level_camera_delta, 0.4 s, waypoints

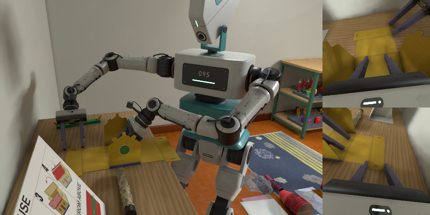R -368 562 975, 21 66 -72, -96 0 -29, 61. L -193 560 924, -68 70 -20, -29 0 96, 60. Base. Camera 579, 0 36 93, 100 -1 0

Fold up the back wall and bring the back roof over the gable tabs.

R501496501499500505496 L500502500500500499500 B500500500
